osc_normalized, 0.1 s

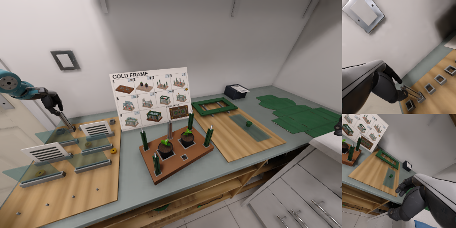R 425 -428 1051, 0 0 -100, 100 6 0, 46, tips 15 16 124, 24 77 125, 6 77 125. L 579 576 959, 3 1 -100, -92 -39 -3, 12, tips 15 -28 124, 15 -66 126, 6 -43 74. Base. Head 6 37. Camera 199 9 1271, 79 8 -61, 10 -99 0

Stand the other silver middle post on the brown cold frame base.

[0.000, 0.000, 0.000, 0.000, 0.000, 0.000, 0.04, 0.000, 0.000, 0.000, 0.000, 0.000, 0.000, 0.000, 0.000, 0.000, -0.001, 0.001, -0.039, 0.000, 0.000, 0.000, 0.92, 0.000, 0.000, 0.000, 0.000, 0.000, 0.000, 0.000, 0.000, 0.000, 0.000, 0.000, 0.000, 0.000, 0.000]
